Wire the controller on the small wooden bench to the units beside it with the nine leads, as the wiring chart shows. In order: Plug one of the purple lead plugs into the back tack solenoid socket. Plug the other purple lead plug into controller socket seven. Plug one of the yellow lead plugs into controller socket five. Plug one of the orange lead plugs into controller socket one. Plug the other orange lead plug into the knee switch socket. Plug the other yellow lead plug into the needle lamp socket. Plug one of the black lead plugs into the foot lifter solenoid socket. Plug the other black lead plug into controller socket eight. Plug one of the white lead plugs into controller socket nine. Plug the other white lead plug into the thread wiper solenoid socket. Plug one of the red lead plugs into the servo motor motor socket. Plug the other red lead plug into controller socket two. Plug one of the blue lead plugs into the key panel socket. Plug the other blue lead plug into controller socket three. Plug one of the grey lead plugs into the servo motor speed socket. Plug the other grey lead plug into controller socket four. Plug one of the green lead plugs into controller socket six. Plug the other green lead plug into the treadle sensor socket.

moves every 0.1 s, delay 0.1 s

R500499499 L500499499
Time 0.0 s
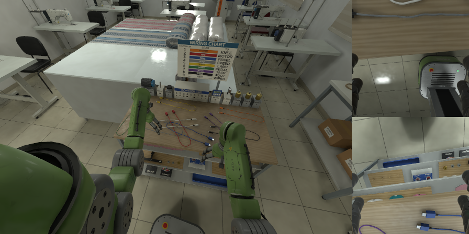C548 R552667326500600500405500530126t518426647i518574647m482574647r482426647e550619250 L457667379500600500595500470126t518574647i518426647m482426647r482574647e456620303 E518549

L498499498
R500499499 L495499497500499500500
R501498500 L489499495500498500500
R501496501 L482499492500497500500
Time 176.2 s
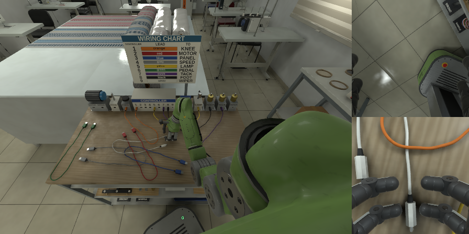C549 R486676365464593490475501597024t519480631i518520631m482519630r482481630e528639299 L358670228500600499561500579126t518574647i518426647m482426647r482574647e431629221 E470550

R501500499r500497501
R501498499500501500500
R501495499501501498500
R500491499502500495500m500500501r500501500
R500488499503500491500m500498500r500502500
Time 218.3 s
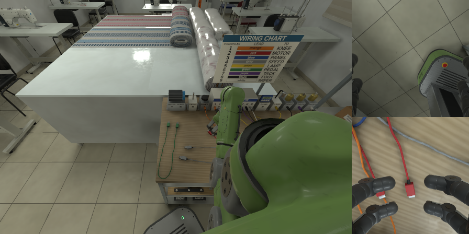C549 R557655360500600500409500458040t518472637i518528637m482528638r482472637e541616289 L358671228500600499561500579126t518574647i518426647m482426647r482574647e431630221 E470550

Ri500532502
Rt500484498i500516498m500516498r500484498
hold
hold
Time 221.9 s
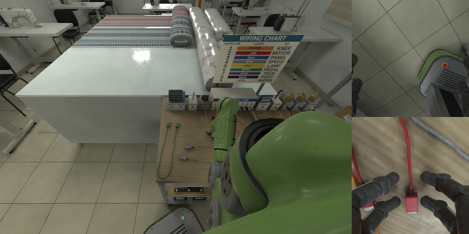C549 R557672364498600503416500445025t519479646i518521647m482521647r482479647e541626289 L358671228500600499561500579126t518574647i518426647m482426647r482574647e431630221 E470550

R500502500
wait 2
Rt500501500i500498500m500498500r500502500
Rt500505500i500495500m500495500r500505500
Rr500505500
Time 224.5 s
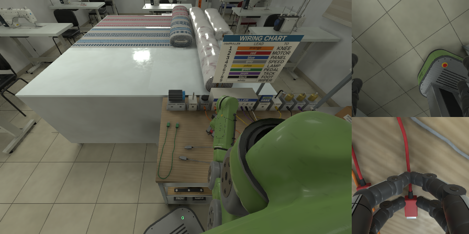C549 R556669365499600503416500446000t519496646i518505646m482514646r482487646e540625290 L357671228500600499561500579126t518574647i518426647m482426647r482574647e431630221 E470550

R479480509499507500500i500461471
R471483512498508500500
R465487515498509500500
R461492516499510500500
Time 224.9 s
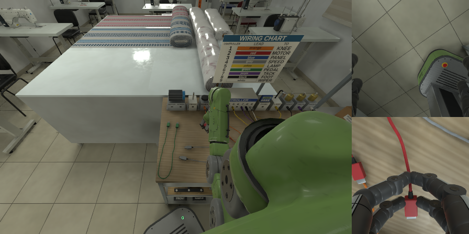C549 R545661369499600501410500456000t519496646i518505646m482514646r482487646e539621294 L357671228500600499561500579126t518574647i518426647m482426647r482574647e431630221 E470550

R459495517499511500500
R459496518499511500500
R459497518499510500500
R459497518499510500500
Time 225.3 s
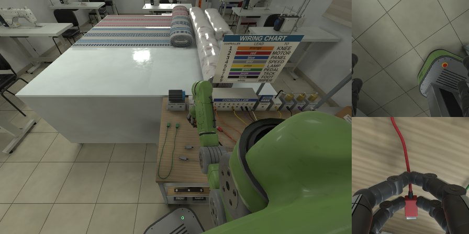C549 R527659377501600499404500471000t519496646i518505646m482514646r482487646e534619303 L358671228500600499561501579126t518574647i518426647m482426647r482574647e431630221 E470550

R459497518499510501500
R459497517499510501500
R459497517499510501500
R460497518500510501500
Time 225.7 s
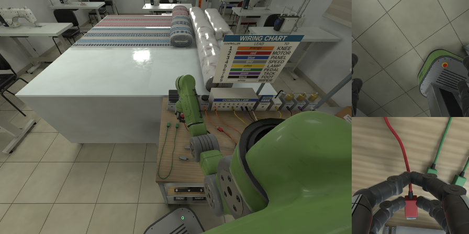C549 R508658385501600496401500486000t519496646i518505646m482514646r482487646e526617314 L358671228500600499561501579126t518574647i518426647m482426647r482574647e431630220 E470550

R466500519500509501500
R473504520500507501500
R483509520500504501500
R491511519501502501500
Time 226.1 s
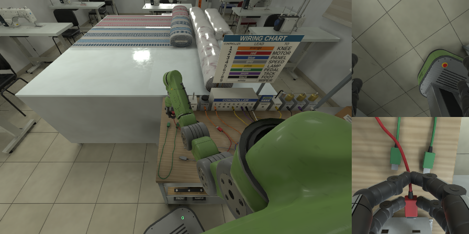C549 R494660394500600494400500498000t519496646i518505646m482514646r482487646e518613324 L358671228500600499561500579126t518574647i518426647m482426647r482574647e432630220 E470550

R498511517
R501508514
R502505509
R502502504
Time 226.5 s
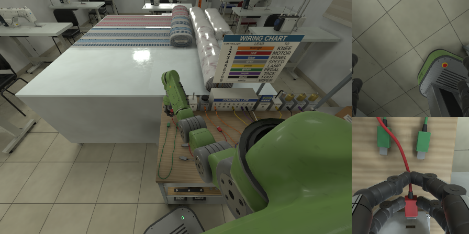C549 R492664401500600494400500500000t519496646i518505646m482514646r482487646e516610331 L358671228500600499561500579126t518574647i518426647m482426647r482574647e431630220 E470550

R502500501
hold
hold
hold
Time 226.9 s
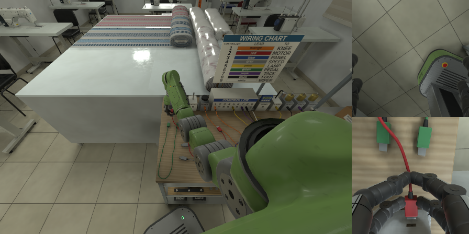C549 R492664402500600495400499500000t519496646i518505646m482514646r482487646e516610331 L358671228500600499561500579126t518574647i518426647m482426647r482574647e431630220 E470550

hold
hold
hold
hold
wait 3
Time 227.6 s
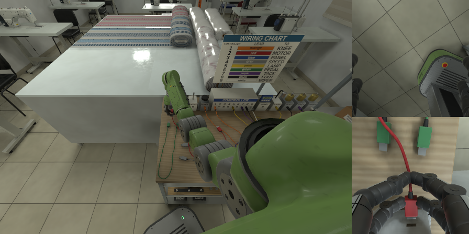C549 R492664402499600495400499500000t519496646i518505646m482514646r482487646e516610331 L358671228500600499561500579126t518574647i518426647m482426647r482574647e431630220 E470550

hold
hold
hold
R501500501
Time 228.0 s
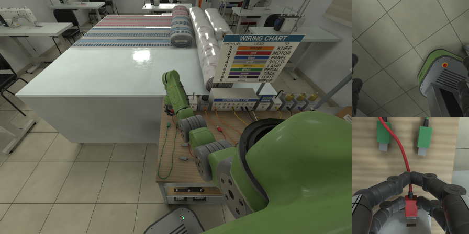C549 R492664402499600495400499500000t519496646i518505646m482514646r482487646e516610331 L358671228500600499561500579126t518574647i518426647m482426647r482574647e431630220 E470550

R501500503
R501500504
R501501505
R501500506
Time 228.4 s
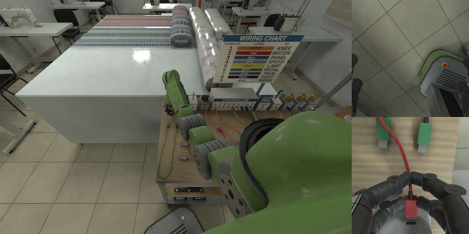C549 R492665403499600495400499499000t519496646i518505646m482514646r482487646e516609333 L358671228500600499561500579126t518574647i518426647m482426647r482574647e431630220 E470550

R501499506
R501499506
R501499505
R501498505
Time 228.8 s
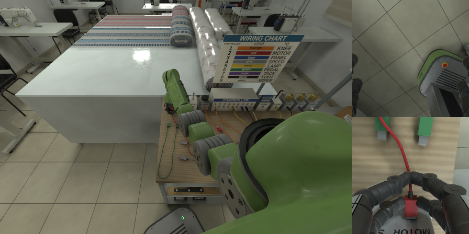C549 R492665406500600495400499500000t519496646i518505646m482514646r482487646e515606335 L358671228500600499561500579126t518574647i518426647m482426647r482574647e431630220 E470550

R501499506
R501499508
R502499509
R502498510
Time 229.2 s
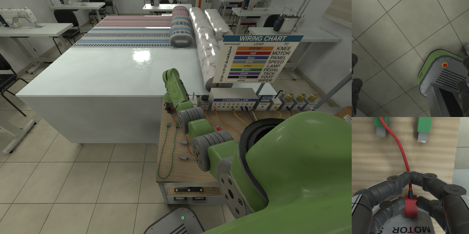C549 R492665408499600494400499500000t519496646i518505646m482514646r482487646e515604338 L358671228500600500561500579126t518574647i518426647m482426647r482574647e431630221 E470550

hold
R502499506
hold
R502499503
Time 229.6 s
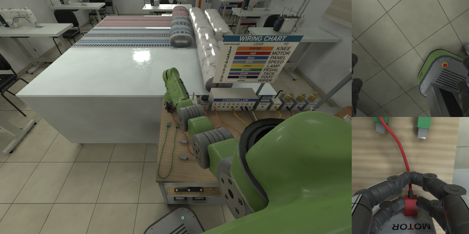C549 R492665409499600494400499500000t519496646i518505646m482514646r482486646e515602340 L358671229500600500561500579126t518574647i518426647m482426647r482574647e431630222 E470550

R502499501
R501499498
R502499496
hold
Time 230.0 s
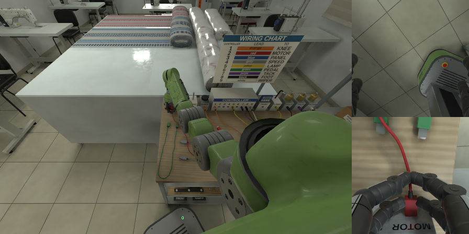C549 R492665408499600495400499500000t519496646i518505646m482514646r482487646e515604337 L358671228500600499561500579126t518574647i518426647m482426647r482574647e431630221 E470550

R501499497
hold
hold
Rt500527483i500462472m500462477
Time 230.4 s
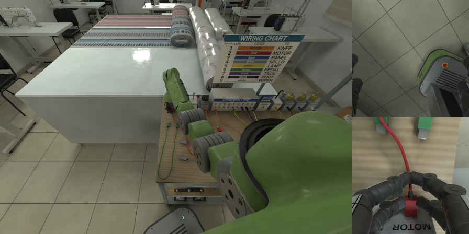C549 R492665407499600495400499499000t519496646i518505646m482514646r482487646e515605336 L358671228500600499561501579126t518574647i518426647m482426647r482574647e432630220 E470550

Rt500517489i500472482m500471485r500530484
Rt500499497i500496495m500490496r500510495
Rt500485500i500514500m500505500r500494500
Rt500484501i500517501m500507501r500492501
Rt500487502m500507501r500492501
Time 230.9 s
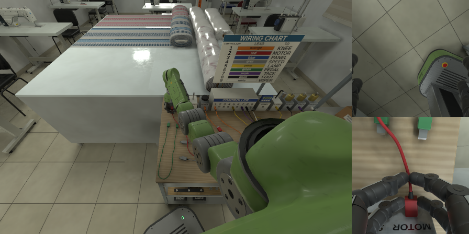C549 R492665407499600495400499500005t519488645i518509645m482516646r482484646e515605336 L358671228500600499561500579126t518574647i518426647m482426647r482574647e432630220 E470550

Rt500495501i500508501
Rm500502500r500499500
hold
R501497500m500499500
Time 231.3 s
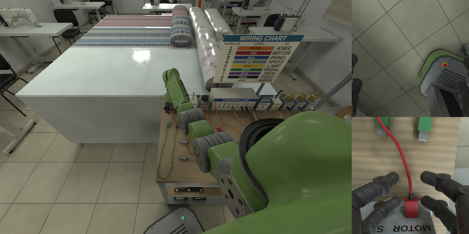C549 R492665407499600495400499500026t519479647i518521647m482522647r482478647e515605336 L358671228500600499561500579126t518574647i518426647m482426647r482574647e431630220 E470550

R501493499
R501488496
R501485492501499500500
R503484484501495500500
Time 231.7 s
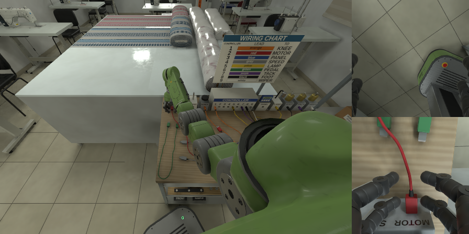C549 R492661407499600496400499499026t519479647i518521647m482521647r482479647e515605336 L358671228500600499561500579126t518574647i518426647m482426647r482574647e431630220 E470550

R507488476501490500500
R512495469501482500500
R517500465501476500500
R520504464501471500500
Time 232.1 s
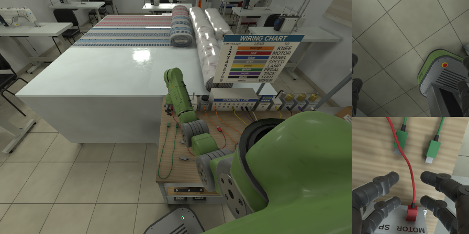C549 R496658396499600499402499479026t519479647i518521647m482521647r482479647e518612327 L358671228500600499561500579126t518574647i518426647m482426647r482574647e432630220 E470550

R521507464501468500500
R521509464501467500500
R521509466501468500500
R519508470500471500500
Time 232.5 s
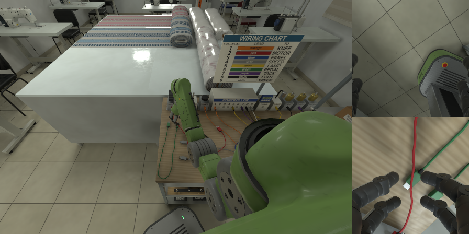C549 R505660381499600502423500437026t519479647i518521647m482521647r482479647e524620310 L358671228500600499561500579126t518574647i518426647m482426647r482574647e431630221 E470550

R516507475500475500500
R511505482500482501500
R507503488500489501500
R504502494499495500500
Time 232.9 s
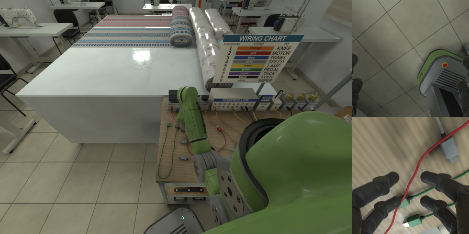C549 R510663372497600503447501415026t519479647i518521647m482521647r482479647e529623299 L358671228500600499561500579126t518574647i518426647m482426647r482574647e431630221 E470550

hold
hold
B500499500
B497494500
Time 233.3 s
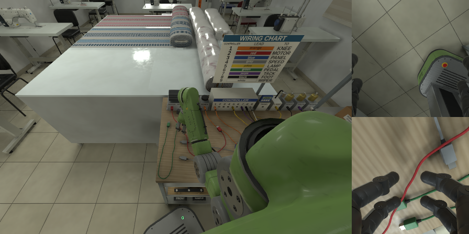C549 R511663371497600502449500414026t519479647i518521647m482521647r482479647e529623298 L358671228500600499561500579126t518574647i518426647m482426647r482574647e431630221 E470550

B491484500
B485473500
B480463500
B475455500
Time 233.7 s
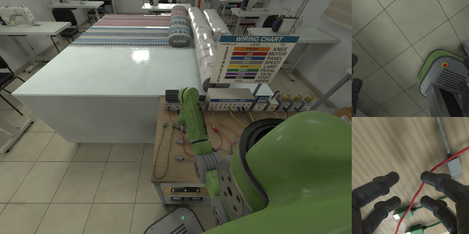C549 R513663371498600502449500414026t519479647i518521647m482521647r482479647e530623298 L359671228500600500561500579126t518574647i518426647m482426647r482574647e432630221 E470550

B472450500
B470446500
B470445500
B471448500
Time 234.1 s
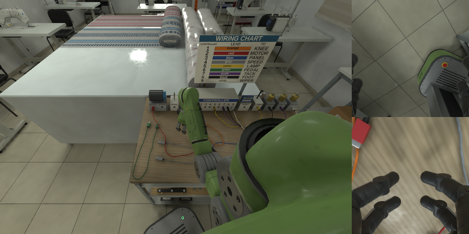C549 R511663371497600502449500414026t519479647i518521647m482521647r482479647e526623297 L358671228500600499561500579126t518574647i518426647m482426647r482574647e428630221 E470550

B473452500
B477458500
B482466500
B487476500
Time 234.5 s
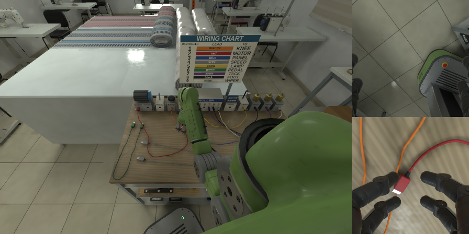C549 R510663371497600502449500414026t519479647i518521647m482521647r482479647e525623298 L357670228500600499561501579126t518574647i518426647m482426647r482574647e427630221 E470550

B493487500
hold
hold
hold
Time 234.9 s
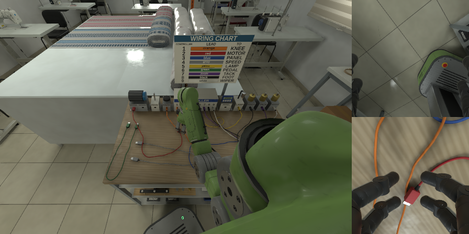C549 R510663371497600502449500414026t519479647i518521647m482521647r482479647e528623298 L357670228500600499561501579126t518574647i518426647m482426647r482574647e430630221 E470550

hold
hold
hold
hold
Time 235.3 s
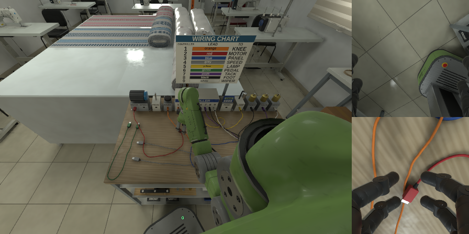C549 R511663371497600502449500414026t519479647i518521647m482521647r482479647e529623298 L358671228500600499561500579126t518574647i518426647m482426647r482574647e431630221 E470550

hold
hold
hold
R500499499500503500500
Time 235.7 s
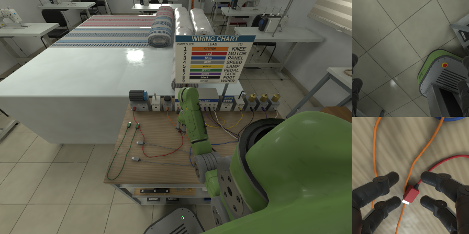C549 R511663371497600502449500414026t519479647i518521647m482521647r482479647e529623298 L358671228500600499561500579126t518574647i518426647m482426647r482574647e431630221 E470550

R500499498500507500500
R498500498500512500500
R496500497500517500500
R494499497500522500500
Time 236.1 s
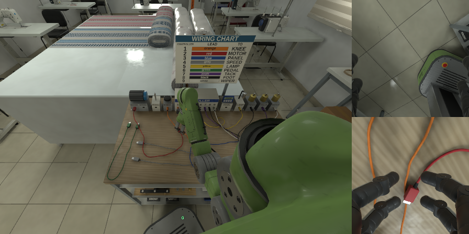C549 R510663370497600502438500422026t519479647i518521647m482521647r482479647e529624297 L358671228500600499561500579126t518574647i518426647m482426647r482574647e431630221 E470550

R494499496500524500500
R495499497500523500500
R495500497500520501500
R497500498500514500500
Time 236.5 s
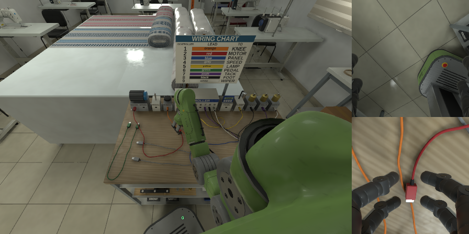C549 R507663369498600503415500448026t519479647i518521647m482521647r482479647e528626297 L358671228500600499561500579126t518574647i518426647m482426647r482574647e431630221 E470550

R498500498500509500500
hold
hold
hold
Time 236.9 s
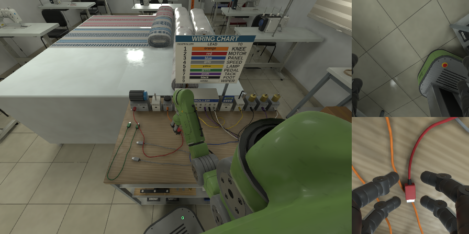C549 R506663368499600503409500458026t519479647i518521647m482521647r482479647e528627297 L358671228500600499561500579126t518574647i518426647m482426647r482574647e431630221 E470550

R501503500500500498500
R501507500500500495500
R500512499500500493500
R499516499501500493500
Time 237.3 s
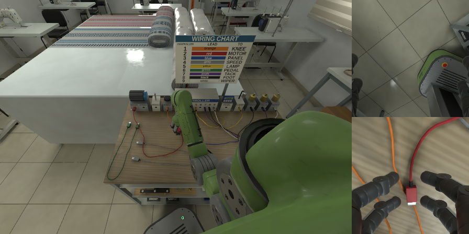C549 R506666369503600503409504458026t519479647i518521647m482521647r482479647e527627297 L358671228500600499561500579126t518574647i518426647m482426647r482574647e431630221 E470550

R500516499501501495500
R500512499500501497500
R501508499500500499500
R501504500
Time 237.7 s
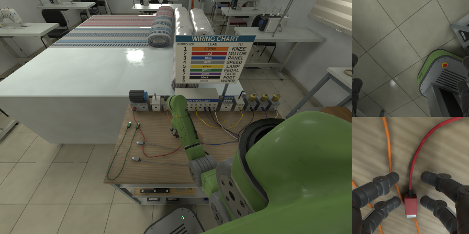C549 R506672368511599503409511459026t519479647i518521647m482521647r482479647e526629297 L358671228500600499561500579126t518574647i518426647m482426647r482574647e431630221 E470550

hold
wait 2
Rt500506500i500495500m500494500r500505500
hold
Rt500506500i500495500m500494500r500505500
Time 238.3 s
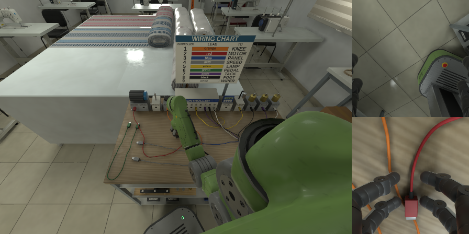C549 R506673369510599503410511459021t519482647i518519647m482519647r482481647e526630297 L358671228500600499561500579126t518574647i518426647m482426647r482574647e431630221 E470550

Rt500506500i500495500m500494500r500505500
Rt500505500i500495500m500494500r500505500
Rt500506500i500495500m500499500r500501500
Rt500506500i500495500m500500499
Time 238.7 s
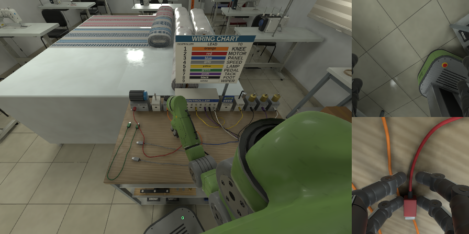C549 R506673369510599503410511459008t519489647i518513647m482515648r482484648e526630297 L358671228500600499561500579126t518574647i518426647m482426647r482574647e431630221 E470550

Rt500506500i500495500
Ri500495500m500499499
Ri500494500
R501499499t500506497i500491496m500489496r500511496
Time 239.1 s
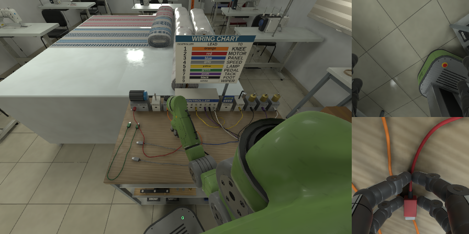C549 R506673369510599503410511459000t519495647i518508647m482516647r482483647e526630296 L358671228500600499561500579126t518574647i518426647m482426647r482574647e431630221 E470550

R501497499t500517490i500476486m500473487r500527487
R501495499t500527483i500465475m500461477r500539477
R501492500t500528482i500463472m500459474r500541474
R501489500t500527482m500460474
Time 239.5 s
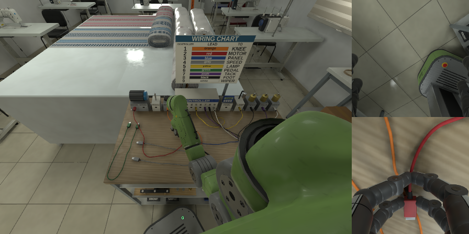C549 R506671368510599503410511459000t519497646i518506646m482513646r482485646e526629296 L358671228500600499561500579126t518574647i518426647m482426647r482574647e431630221 E470550

R501486499
R501484499
R500483499e499486502 Le500501500
R500486499
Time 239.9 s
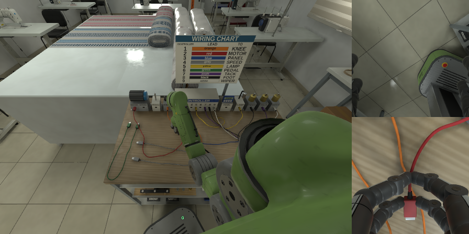C549 R506665369510599503410511459000t519497646i518506646m482513646r482485646e525627297 L358671228500600499561500579126t518574647i518426647m482426647r482574647e431630221 E470550

R501490499
R501495500
hold
R501499500
